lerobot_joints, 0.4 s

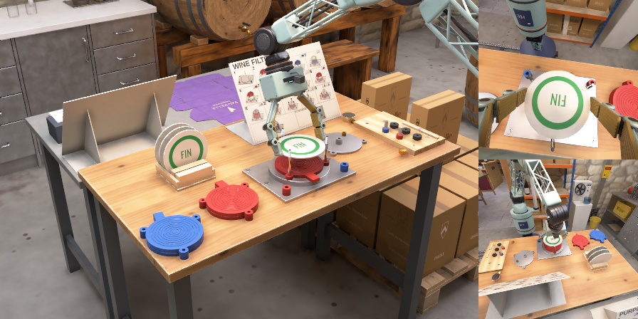R joints -20 47 77 9 81 17, 741 321 83, -45 0 -90, 1 100 0, 158. Torso joints 40. Camera -432 1355 899, 72 -49 -48, -57 -82 -2
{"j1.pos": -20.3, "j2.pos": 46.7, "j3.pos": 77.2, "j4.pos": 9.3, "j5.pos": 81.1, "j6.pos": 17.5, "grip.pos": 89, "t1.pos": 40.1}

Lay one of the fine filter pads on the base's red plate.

{"j1.pos": -20.4, "j2.pos": 48.8, "j3.pos": 79.1, "j4.pos": 9.3, "j5.pos": 76.7, "j6.pos": 16.8, "grip.pos": 86, "t1.pos": 40.2}
